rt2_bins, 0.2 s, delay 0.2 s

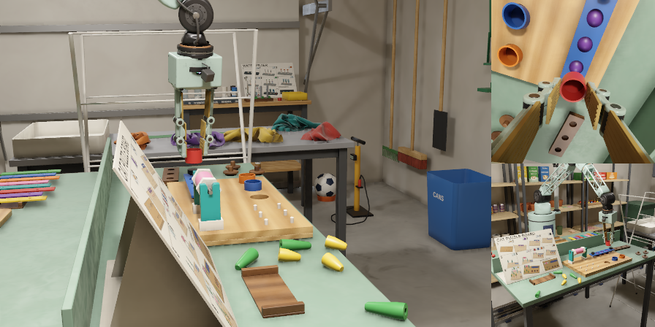R 931 83 135, -4 15 -99, -98 -20 1, 43. Base. Camera 782 -1412 396, 18 96 -20, 98 -19 -2

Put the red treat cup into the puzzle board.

0 151 98 122 128 128 119 206 128 128 128
